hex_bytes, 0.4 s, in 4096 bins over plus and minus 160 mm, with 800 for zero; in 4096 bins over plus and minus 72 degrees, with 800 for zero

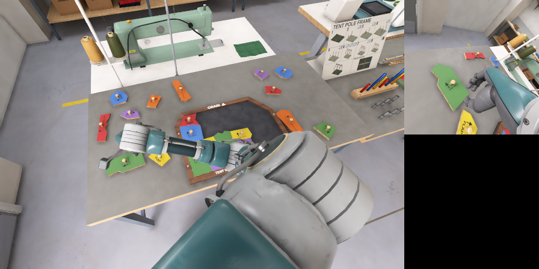R -267 616 293, 1 100 -1, -75 1 66, 22, tips 15 28 124, 23 65 125, 6 65 125, -10 40 66, -21 39 60. Base. Head -44 59. Camera 697, 0 86 51, 100 0 0

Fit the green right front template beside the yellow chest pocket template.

9CD9058CE7F87FC708C48800800800800800800800800800800800800800800800800800800800800
